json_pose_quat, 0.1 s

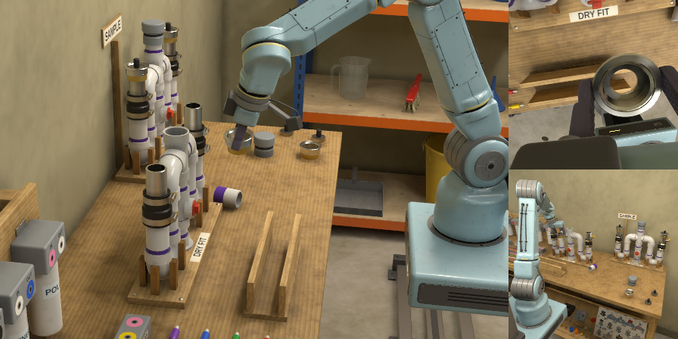R 535 189 270, 27 -11 -96, 7 -99 13, 58. Base. Camera 317 1651 903, 11 -90 -42, -99 -14 3
{"arm": {"position": [0.535, 0.189, 0.270], "rotation": [0.059, 0.988, 0.042, 0.133], "gripper": 0.058}, "base": [0.000, 0.000, 0.000]}

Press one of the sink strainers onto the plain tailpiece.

{"arm": {"position": [0.558, 0.233, 0.289], "rotation": [0.028, 0.984, 0.107, 0.138], "gripper": 0.043}}
